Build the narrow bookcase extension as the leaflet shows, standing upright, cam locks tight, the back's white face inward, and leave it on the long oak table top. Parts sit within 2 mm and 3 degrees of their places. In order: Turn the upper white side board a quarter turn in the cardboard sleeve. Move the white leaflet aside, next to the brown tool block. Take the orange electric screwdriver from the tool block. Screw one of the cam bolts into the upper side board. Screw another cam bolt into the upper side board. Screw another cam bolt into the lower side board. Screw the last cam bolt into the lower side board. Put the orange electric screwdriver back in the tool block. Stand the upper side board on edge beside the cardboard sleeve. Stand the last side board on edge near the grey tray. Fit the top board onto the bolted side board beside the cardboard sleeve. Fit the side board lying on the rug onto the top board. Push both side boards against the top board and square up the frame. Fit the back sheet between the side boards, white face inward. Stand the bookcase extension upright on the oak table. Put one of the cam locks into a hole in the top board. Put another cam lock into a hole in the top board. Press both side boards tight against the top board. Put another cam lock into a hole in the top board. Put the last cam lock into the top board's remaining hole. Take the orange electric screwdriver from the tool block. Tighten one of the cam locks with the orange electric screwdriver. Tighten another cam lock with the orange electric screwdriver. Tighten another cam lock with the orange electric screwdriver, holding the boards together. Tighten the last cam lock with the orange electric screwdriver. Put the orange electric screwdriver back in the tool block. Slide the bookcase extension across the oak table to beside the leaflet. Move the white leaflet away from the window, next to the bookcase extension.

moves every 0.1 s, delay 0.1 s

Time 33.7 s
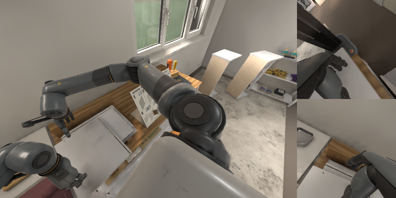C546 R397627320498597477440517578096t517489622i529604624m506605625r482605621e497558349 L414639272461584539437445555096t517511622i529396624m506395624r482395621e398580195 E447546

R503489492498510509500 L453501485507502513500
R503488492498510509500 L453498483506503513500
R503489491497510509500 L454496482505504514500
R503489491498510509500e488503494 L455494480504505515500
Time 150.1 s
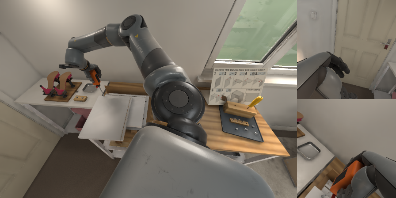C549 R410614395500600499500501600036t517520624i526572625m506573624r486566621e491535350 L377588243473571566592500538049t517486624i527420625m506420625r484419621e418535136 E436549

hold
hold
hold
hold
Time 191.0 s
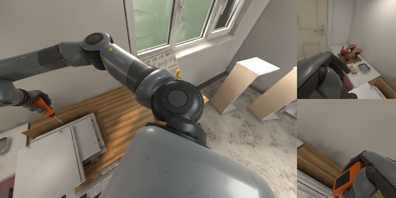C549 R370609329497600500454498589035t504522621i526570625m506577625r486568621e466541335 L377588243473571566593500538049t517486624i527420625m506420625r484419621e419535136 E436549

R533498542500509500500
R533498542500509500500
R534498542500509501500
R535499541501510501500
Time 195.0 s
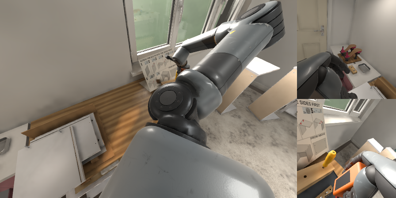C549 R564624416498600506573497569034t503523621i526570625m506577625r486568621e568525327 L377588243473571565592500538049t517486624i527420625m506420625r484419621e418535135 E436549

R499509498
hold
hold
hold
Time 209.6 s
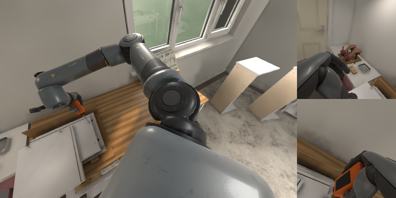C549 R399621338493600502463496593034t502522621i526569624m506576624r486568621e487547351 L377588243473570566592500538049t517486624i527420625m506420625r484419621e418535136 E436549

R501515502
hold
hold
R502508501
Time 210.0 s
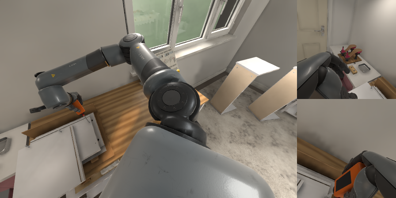C549 R399622338493600502463496593034t501522621i525568624m506577624r486568621e487547351 L377588243473570566592500538049t517486624i527420625m506420625r484419621e418535136 E436549

R501501501
R500492501
R500483501
R500481500t510535489i498479493m500488497
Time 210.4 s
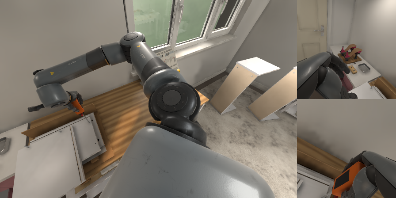C549 R400619338494600501464497593035t508521622i526571625m506576624r486567621e489546350 L377588243473571565592500538049t517486624i527420625m506420625r484419621e419535135 E436549

R501484499
R501492499t506535488
hold
hold
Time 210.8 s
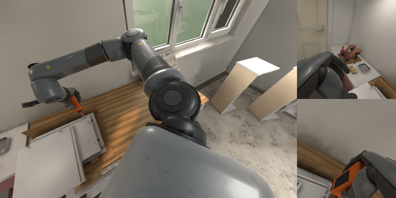C549 R400614338494600501465497593035t507522622i526571624m506576625r486567621e489544351 L377588243473571566592500538049t517486624i527420625m506420625r484419621e419535136 E436549

Rt507534489r500499500
hold
hold
R507494503500501500500
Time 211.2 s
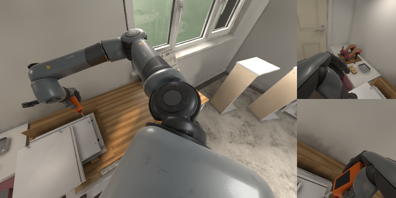C549 R400614338494600501465497593035t504522622i526570624m506576625r486568621e490544351 L377588243473571565592500538049t517486624i527420625m506420625r484419621e419535136 E436549

R515489508500503499500
R523486516500505499500t508533490i499480494
R529486524500507500500
R531490534500509500500
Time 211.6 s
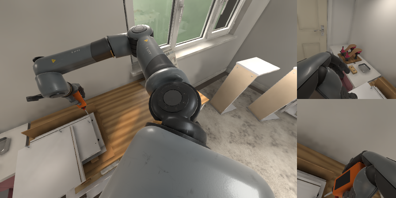C549 R407609343494600501470497595034t504522621i526570624m506576625r486568621e495541353 L377588243473571566593500538049t517486624i527420625m506420625r484419621e419535136 E436549

R531496541500510500500
R530500543500510500500
R530500543500510499500
R532500542500510499500
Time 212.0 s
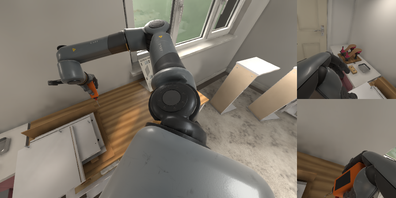C549 R420607360494600502484497599034t503522621i526569624m506576625r486568621e510538355 L377588243473571566593500538049t517486624i527420625m506420625r484419621e419535135 E436549

R536500540500510500500
R539500537500510500500
R540500534500509500500t508532490
R542500532501509500500
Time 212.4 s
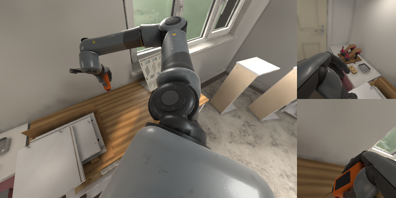C549 R437607378495600503499497600034t503522621i526569624m506576625r486568621e523536354 L377588243473571566593500538049t517486624i527420625m506420625r484419621e419535136 E436549

R543500531501510499500
R544500530500510499500
R544500529500510500500
R546501527500510500500
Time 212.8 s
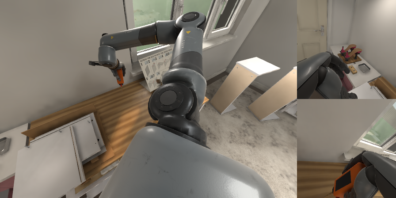C549 R456607391495600504514497599034t501522621i526569624m506577625r486568622e537533351 L377588243473571566592500538049t517486624i527420625m506420625r484419621e419535136 E436549

R547500525500509500500
R548500523500509500500
R548500521500509500500
R549500519500509499500
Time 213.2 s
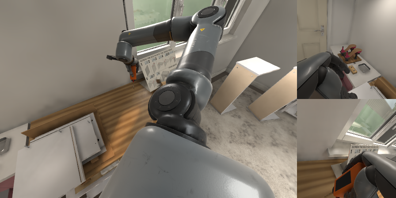C549 R477607402496600504527497596034t501522621i526569624m506577625r486568622e547529345 L377588243473571565592500538049t517486624i527420625m506420625r484419621e419535135 E436549

R551500518500509499500e522493484
R551499517500509500500
R552499516500509500500
R553500514500509499500
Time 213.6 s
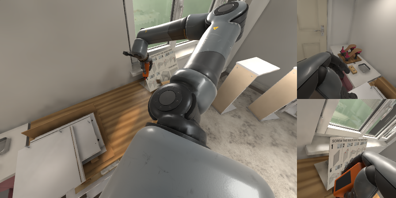C549 R499607410496600505540497591034t501522621i526569624m506577625r486568622e557526339 L377588243473571565592500538049t517486624i527420625m506420625r484419621e419535136 E436549

R553500512500509500500
R553500509500509500500
R553499507500509500500e515495482
R553499504500509500500e515497482
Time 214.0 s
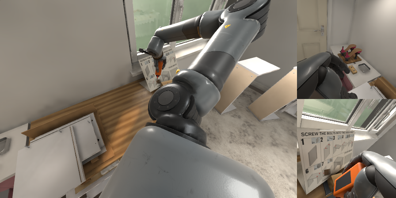C549 R523607415497600505552497585034t501522621i526569624m506577625r486568622e563522332 L377588243473571565592500538049t517486624i527420625m506420625r484419621e419535136 E436549

R554500502500508499500e513495482
R554500501500508499500e511495483
R554500500500509500500e510496484
R553503500500509500500e509498487
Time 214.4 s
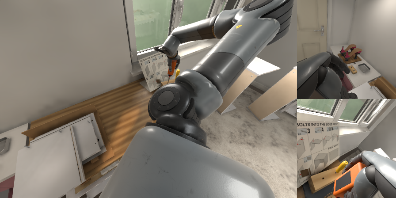C549 R546607416498600505563497578034t501522621i526569624m506577625r486568622e568520325 L377588243473571565592500538049t517486624i527420625m506420625r484419621e419535136 E436549

R551508501500508500500
R541522503500506500500
R531535505500505499500t511532491m500486496r501497499
R519539505500504499500
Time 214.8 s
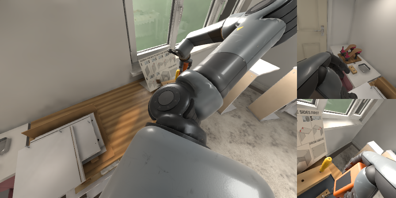C549 R566614417498600506571497571034t501522621i526569624m506577625r486568622e570521323 L377588243473571566592500538049t517486624i527420625m506420625r484419621e418535136 E436549

R510536505500503500500e491511518
R504529502e493509513
R501519500e494506510
R501509498e498502503
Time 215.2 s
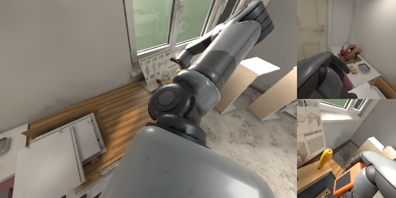C549 R571628418498600505573498568034t502522621i526569624m506576625r486568621e566525330 L377588243473571565592500538049t517486624i527420625m506420625r484419621e419535135 E436549

hold
R499500499
hold
hold
hold
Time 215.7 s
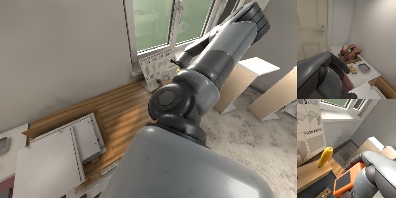C549 R571629418499600506573497568034t502522621i526569624m506576625r486568621e565526332 L377588243473571565592500538049t517486624i527420625m506420625r484419621e419535136 E436549

R500501502
R500503504
R499504503
R499504501
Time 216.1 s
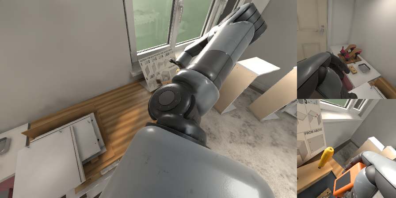C549 R571630420499600506573497568034t502522621i526569624m506576625r486568621e564526333 L377588243473571565592500538049t517486624i527420625m506420625r484419621e419535136 E436549

R500503500
hold
hold
hold
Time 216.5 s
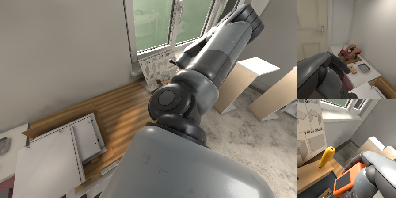C549 R571631420499600506573497568034t502522621i526569624m506576625r486568621e563527334 L377588243473571565592500538049t517486624i527420625m506420625r484419621e419535136 E436549

hold
hold
hold
hold
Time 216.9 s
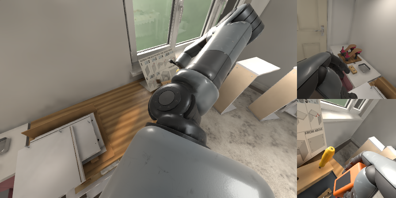C549 R571631420499600506573497568034t502522621i526569624m506576625r486568621e563527334 L377588243473571565592500538049t517486624i527420625m506420625r484419621e419535136 E436549

hold
R500491500
R500481500
R500474499
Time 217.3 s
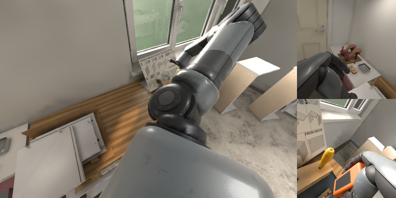C549 R571629420499600506573497568034t502522621i526569624m506576625r486568621e564526333 L377588243473571565592500538049t517486624i527420625m506420625r484419621e419535135 E436549

R499470498
R493464493500498500500e515490477
R484462489500495499500e515489474
R472465486500493499500t509532491e511489476
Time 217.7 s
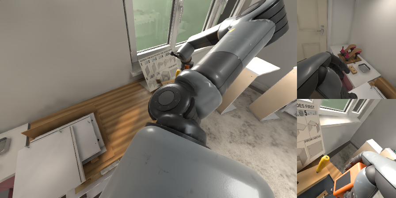C549 R568615418499600506572497570034t502522621i526569624m506576625r486568621e568523326 L377588243473571565592500538049t517486624i527420625m506420625r484419621e418535135 E436549

R462472484500492500500e506490482
R452483487499492500500e502494492
R447494490499491500500e497498503
R445500492500491500500e494500509
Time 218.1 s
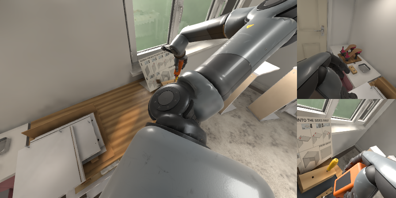C549 R551605413499600505563497577034t501522621i525568624m506576625r486568621e571519319 L377588243473571566592500538049t517486624i527420625m506420625r484419621e418535136 E436549

R446501493500491500500e493502511
R446500491500491500500e493503512
R446499488500491500500e492504513
R447499486500491500500
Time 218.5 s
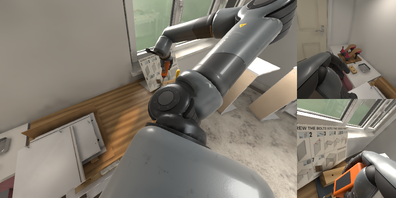C549 R527605409499600505552496585034t501522621i525568624m506576625r486568621e568520324 L377588243473571565592500538049t517486624i527420625m506420625r484419621e419535135 E436549

R447500483500491501500
R448501480500490501500
R450501477500490500500
R451500474500490500500
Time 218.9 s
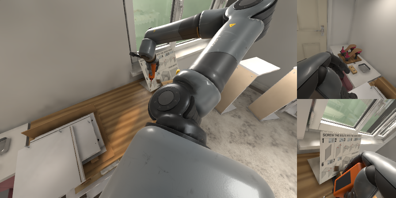C549 R504605401497600505539497592034t501522621i525568624m506576625r486568621e564521330 L377588243473571565592500538049t517486624i527420625m506420625r484419621e419535136 E436549

R452500472500490500500
R453500471500489500500
R454500471500489500500
R456500469500490500500
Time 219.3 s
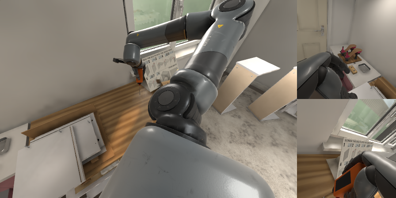C549 R483605390497600504524496597034t501522621i525568624m506576625r486568621e557523337 L377588243473571565592500538049t517486624i527420625m506420625r484419621e419535136 E436549

R457499467500489500500
R458499465500489500500
R460500463500489500500
R463500461500489500500
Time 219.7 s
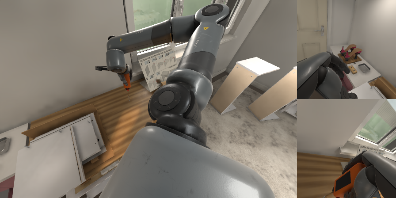C549 R464605375496600504508496600034t501522621i525568624m506576625r486568621e548527345 L377588243473571565592500538049t517486624i527420625m506420625r484419621e419535136 E436549

R464500460499489501500
R465500459499488500500e471507512
R466500458500488500500
R468500456501488501500
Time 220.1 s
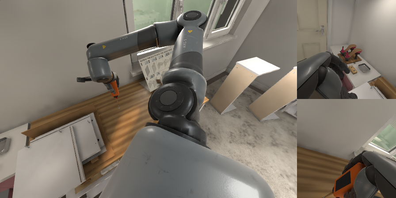C549 R447605357496600502491497600034t501522621i525568624m506576625r486568621e536532351 L377588243473571565592500538049t517486624i527420625m506420625r484419621e419535136 E436549

R471502454500488500500
R472502454500488500500
R475503453500488500500
R478504451500487500500
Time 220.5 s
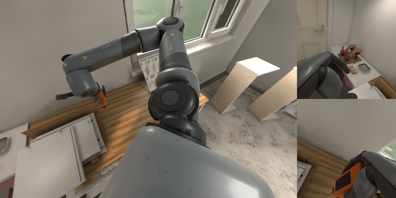C549 R434606337495600502473497596034t501522621i525568624m506576625r486568621e521536355 L377588243473571565592500538049t517486624i527420625m506420625r484419621e419535136 E436549

R480504450500487500500e460507498
R481505449499488500500e457506494
R482506450499488500500
R485508457500489500500
